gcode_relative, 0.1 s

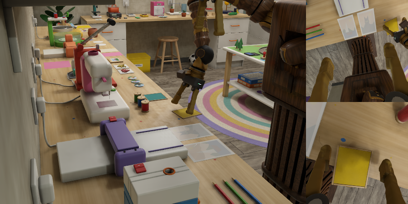R 422 -241 35, 41 5 -91, 10 -99 0, 96. L 457 -27 363, 0 0 -100, 0 -100 0, 100. Camera 906 747 497, -32 -87 -38, -94 34 1

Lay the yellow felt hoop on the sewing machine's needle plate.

T1 G91 G1 X-10.6 Y-1.3 Z-1.2
